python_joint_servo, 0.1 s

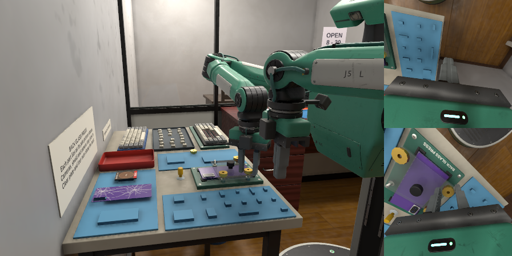R joints 105 13 -100 111 -79 79 -136, 437 45 45, 0 0 -100, -79 62 0, 30. L joints 124 58 -108 125 110 -89 65, 447 258 137, 1 0 -100, -2 100 0, 0. Torso joints 464. Base. Camera 692 735 377, -12 -95 -27, -99 13 -1
right.servo_j([1.827, 0.227, -1.739, 1.943, -1.380, 1.378, -2.371])
right.gripper.move(0.030)
left.servo_j([2.160, 1.015, -1.890, 2.183, 1.916, -1.554, 1.140])
left.gripper.move(0.000)
torso.move(0.464)
base.move(0.000, 0.000, 0.000)

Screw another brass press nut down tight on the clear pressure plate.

right.servo_j([1.826, 0.229, -1.737, 1.943, -1.379, 1.381, -2.554])
left.servo_j([2.161, 1.015, -1.890, 2.183, 1.917, -1.555, 1.140])
